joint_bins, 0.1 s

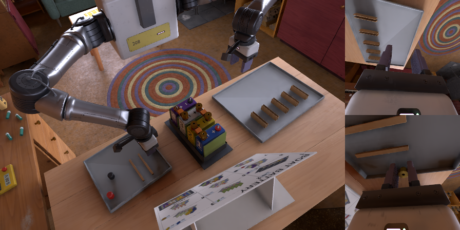R joints 103 44 -124 109 -88 64 -37, 492 -231 31, 0 0 -100, -99 -15 0, 24. L joints 111 48 -103 116 -76 87 -19, 457 206 208, 0 0 -100, -100 -9 0, 47. Torso joints 480. Base. Camera 954 -295 799, -57 23 -79, 48 87 -10

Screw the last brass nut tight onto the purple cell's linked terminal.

132 128 132 130 132 133 116 0 128 128 128 128 128 128 128 127 128 128 128 128
